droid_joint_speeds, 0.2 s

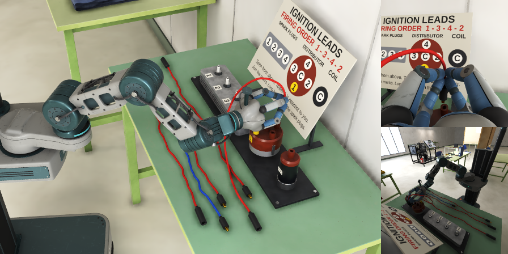R joints 15 5 53 93 -62 -34 88, 851 -4 207, 89 45 0, 32 -63 -70, 5, tips 0 -11 158, 14 0 158, 0 12 157, -12 0 158. Torso joints 533. Base. Camera 477 -1246 1204, 6 75 -65, 100 -8 0

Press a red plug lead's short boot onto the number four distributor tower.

[0.00, 0.00, 0.00, 0.00, 0.00, 0.00, 0.00, 1.00, 0.000, 0.000, 0.000, 0.000, 0.000, 0.000, 0.000, 0.000, 0.000, 0.000, 0.000, 0.000, 0.000, 0.000, 0.000, 0.00]
